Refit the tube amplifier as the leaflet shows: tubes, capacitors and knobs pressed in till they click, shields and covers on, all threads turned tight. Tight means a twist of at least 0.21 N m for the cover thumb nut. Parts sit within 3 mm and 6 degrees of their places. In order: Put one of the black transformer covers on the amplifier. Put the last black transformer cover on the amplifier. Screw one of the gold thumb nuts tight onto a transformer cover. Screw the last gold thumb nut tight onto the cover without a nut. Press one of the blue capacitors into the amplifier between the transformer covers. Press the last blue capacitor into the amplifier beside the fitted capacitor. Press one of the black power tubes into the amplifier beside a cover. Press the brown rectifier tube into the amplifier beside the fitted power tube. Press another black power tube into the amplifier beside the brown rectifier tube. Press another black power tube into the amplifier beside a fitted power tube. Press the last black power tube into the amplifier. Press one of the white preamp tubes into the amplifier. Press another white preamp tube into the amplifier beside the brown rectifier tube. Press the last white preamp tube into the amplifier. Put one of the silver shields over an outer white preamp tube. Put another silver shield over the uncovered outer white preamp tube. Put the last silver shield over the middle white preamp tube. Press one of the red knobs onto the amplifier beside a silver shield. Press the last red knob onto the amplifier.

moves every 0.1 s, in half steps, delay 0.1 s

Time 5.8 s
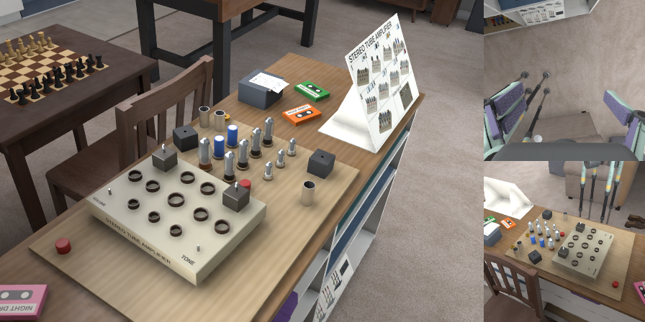C539 R701638482500600500570500572120e743617413

hold
R492500500504502504500
R478500501508504508500e504518502
R460498501514506514500e506534506
R442498504523508519500e508552508
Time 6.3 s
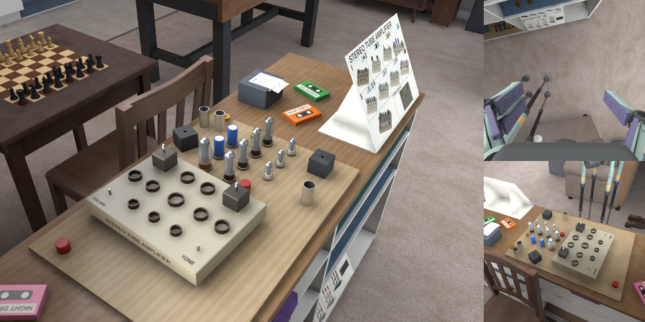C539 R698637482496600504571500570120e744619413

R434498504527510525500e510556502
R430496504527510527500e508560504
R430496504527510525500e506552502
R432498504527508523500
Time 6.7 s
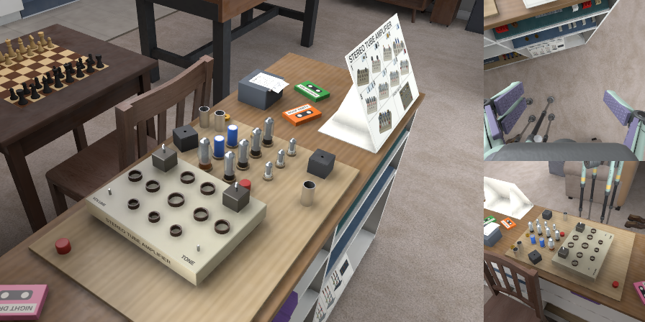C539 R684637483481595523576500565120e745629414

R446498502523506519500
R466496501516504514500e502534506
R484498500e496528512
Re498518510
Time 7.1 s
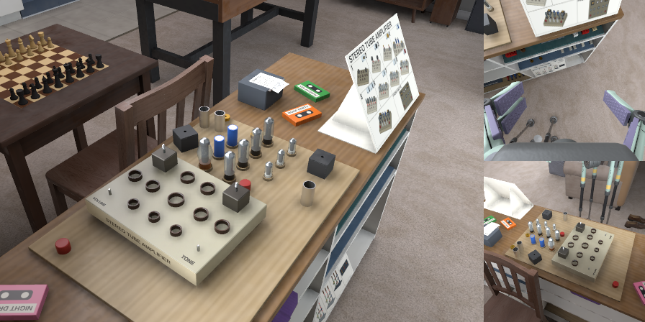C539 R675636483472589536579499562120e746637414

R500502500500500502500
hold
hold
B503501501
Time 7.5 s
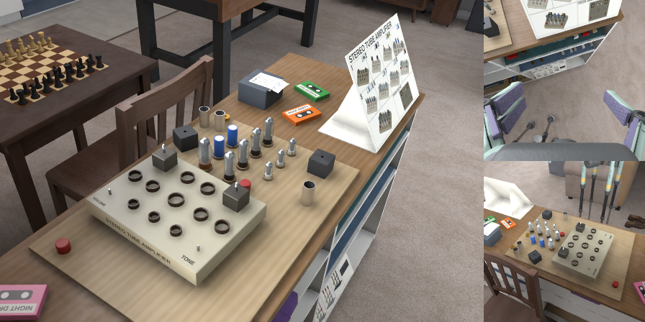C539 R674636483471588537579500561120e746640415

B510505504
B519511508
B529517511
B539523515
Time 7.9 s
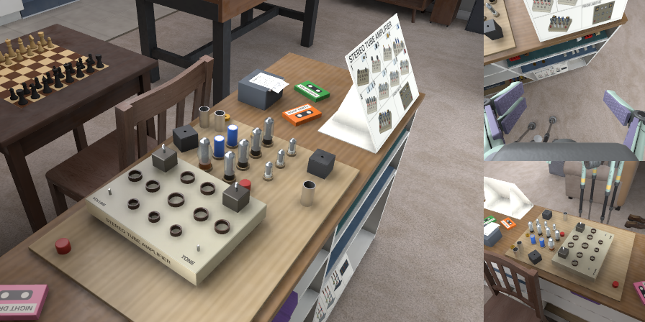C539 R667636484470588537578500563120e741640417

B547527518
B554531521
B558533522
B560535523
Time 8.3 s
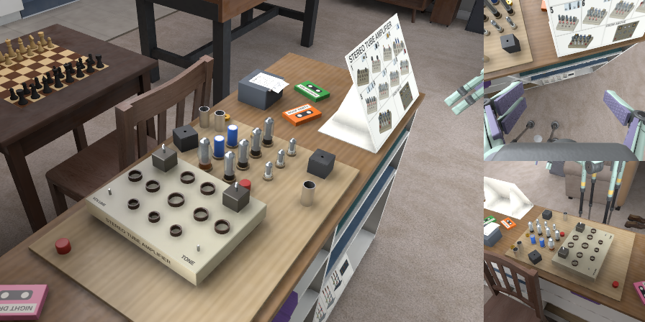C539 R637636487468588535575500567120e717640424

B560535524
B561535524
B559534523
B555532521
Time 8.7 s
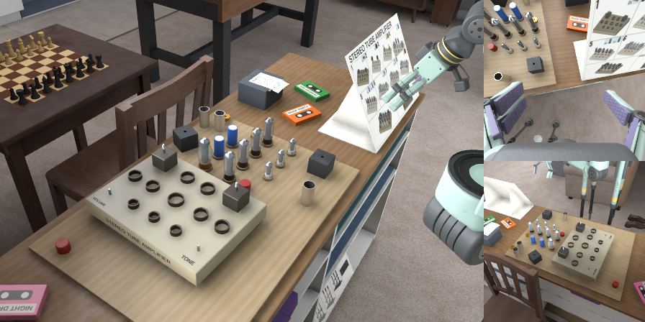C539 R599636489466588533570500571120e684640431

B548529519
R502498500 B541524516
B533519514
R502500500500500500500 B524513510
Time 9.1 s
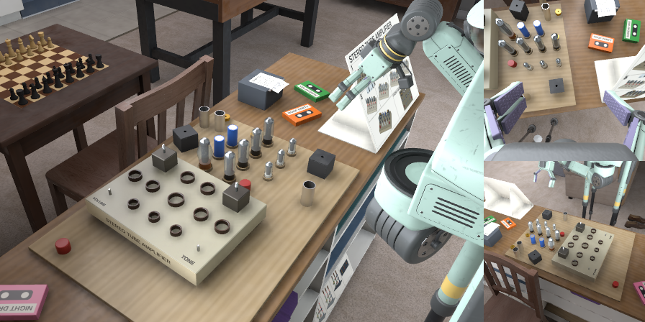C539 R570636489465588531566500575120e655640436

B514508506
hold
hold
hold
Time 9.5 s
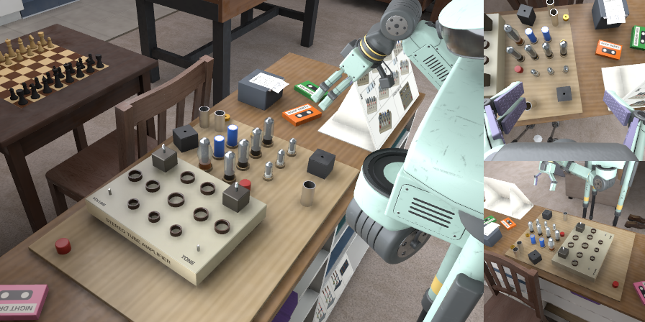C539 R562636488465588531565500576120e646640437

hold
hold
hold
hold
R500516500496498496495e504490494
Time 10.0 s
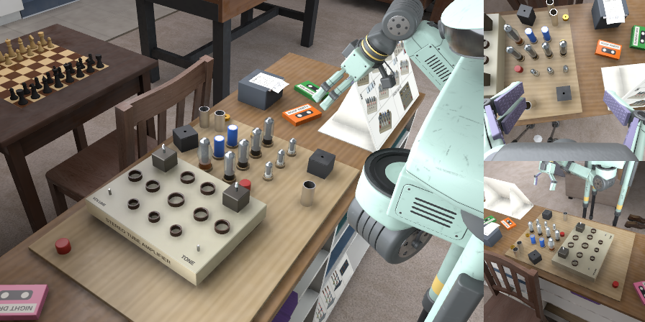C539 R563636488464588531565500576120e646640437

R500534500492498490483e502484496
R500556498488496484500e500482498
R498574498483494478476e502474498
R500580498481492477500e496470504
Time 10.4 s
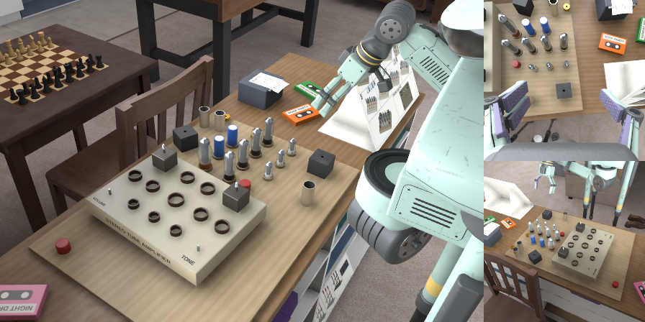C539 R563643488469592525564500577107e646637436

R500580496481492477480e494472508
R500584496481492477500e487484518
R500582498481492475481e481476525
R500580498483492476500e481480525
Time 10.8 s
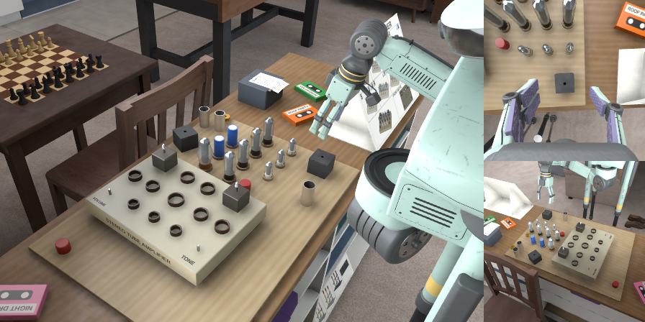C539 R562660488484598512559500580080e645632438

R500570498485494478494
R500548498490496484500
R500526500
R500508500
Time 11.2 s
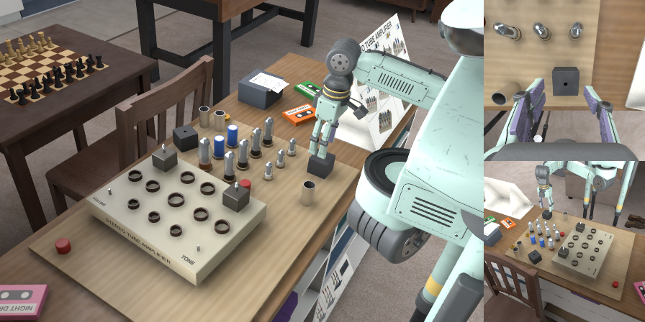C539 R562674487499600500556500583066e640630443

R500502500500500500500
hold
hold
R500526500
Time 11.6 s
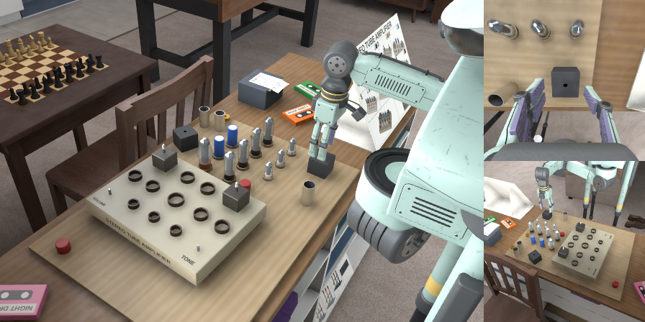C539 R562675487500600500555500583066e640630444

R502550500
R502564500
R502554500500500500477e502524498
R500536500e502512498
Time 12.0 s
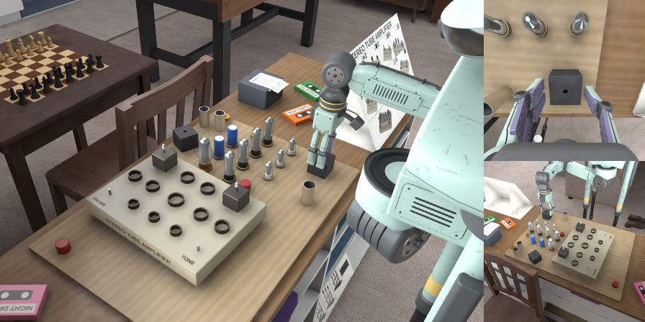C539 R563683487500600500555500583066e641635444

R500516500
hold
hold
hold
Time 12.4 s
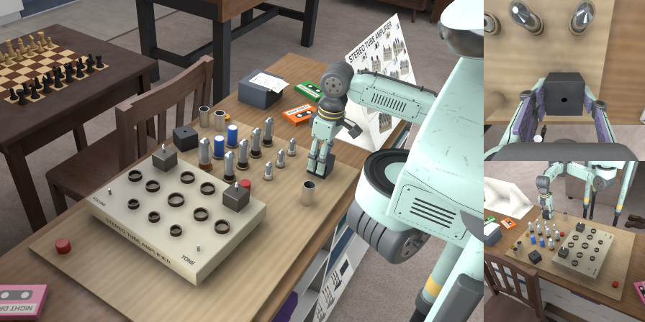C539 R563688487500600500555500583054e641637443

hold
hold
R498474500
R494448496
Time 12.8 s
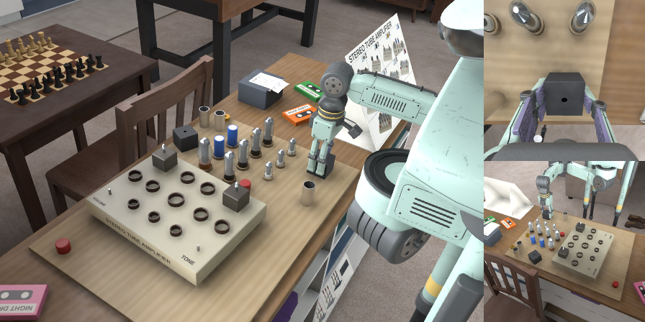C539 R563688487500600500555500583053e641637443

R477424483
R457418465500502498500e478428515
R436432448500502498500e468408517
R422446434e461422523
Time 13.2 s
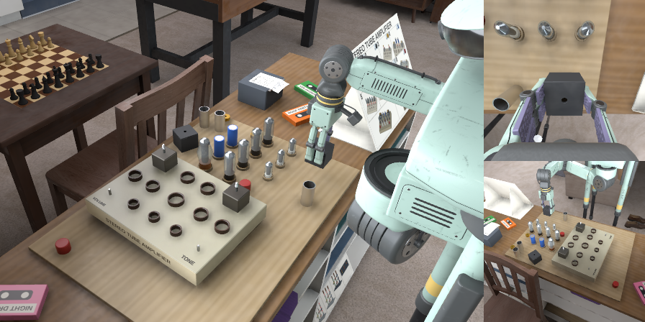C539 R560677485500600500555500583053e639629445

R416458428498502502500e455446529
R414462429
R414462429498502502500
R414462429500502500500
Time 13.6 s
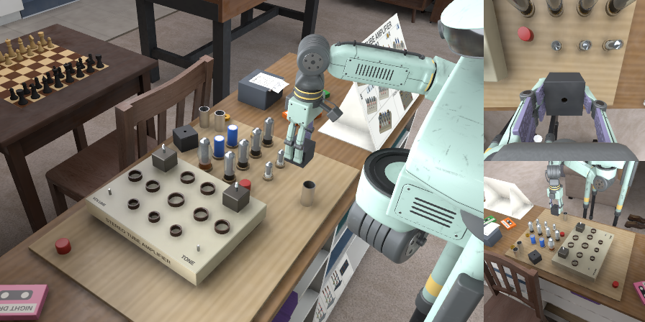C539 R542665470500600500557499582053e629615451

R414460429500502500500e423466542
R412458429498502500500e417460539
R414460431498504502500e413462533
R414462431e407468533
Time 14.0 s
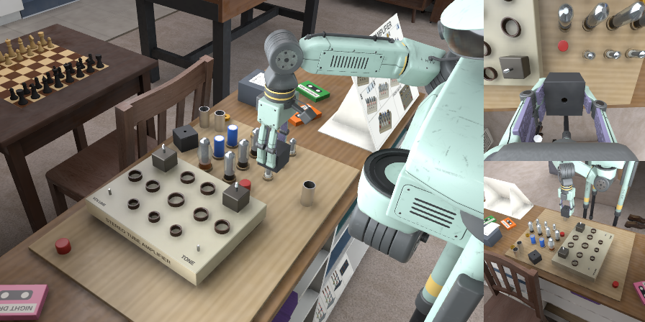C539 R527658457501600501558499582053e613607459

R418476432e401490537
R426490438498502502500e405508537
R451516457
R477534483
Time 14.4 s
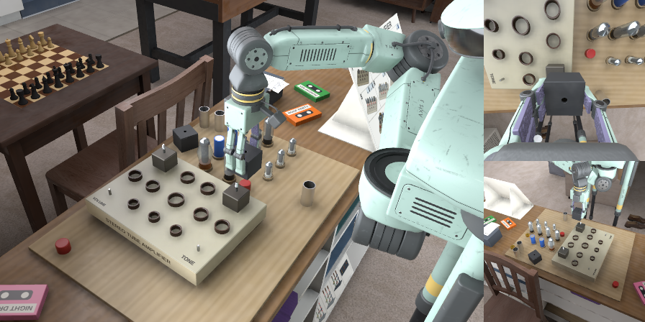C539 R508651441501600500560499580053e593603466

R494528496
R500512500500500500500
R500500500
hold
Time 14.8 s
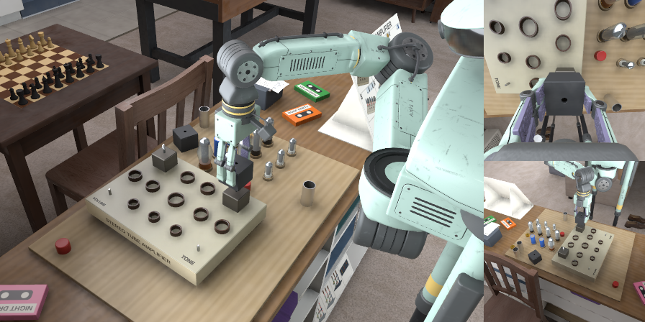C539 R505656439500600500560500580053e590605468

R500500500
R502506500
R504516500
R504530502
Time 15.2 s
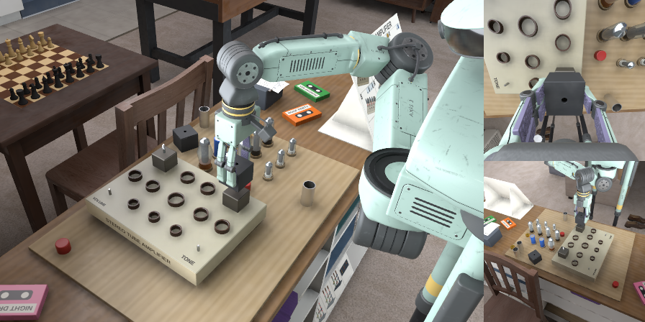C539 R505657439500600500560500580053e590605468

R502546500
R500552500
R500550500e502516506
R502540500
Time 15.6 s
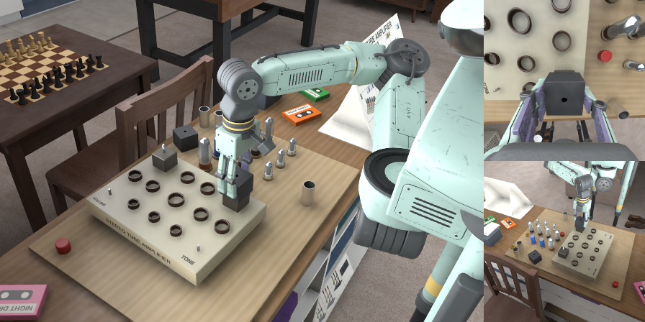C539 R505666439500600500560500580053e590609469

R500528500
R500520500
R500518500
R500516500
